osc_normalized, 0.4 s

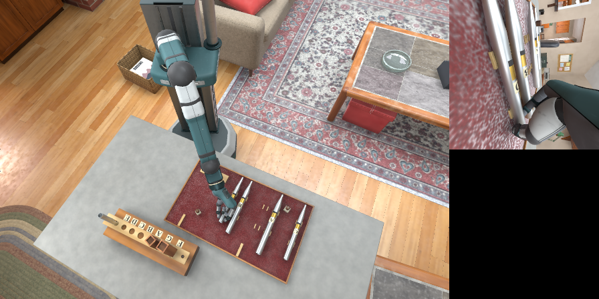R 728 275 19, 63 -25 -73, 44 90 7, 5, tips 14 32 124, 15 62 125, 7 44 69. Base. Camera 975 362 1154, -44 -8 -89, -8 100 -5

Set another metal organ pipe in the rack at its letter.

[-0.001, 0.001, 0.078, -0.020, 0.008, 0.016, 1.00, 0.000, 0.001, 0.000, 0.000, 0.000, 0.000, 0.000, 0.001, -0.009, 0.000, 0.000, 0.000]
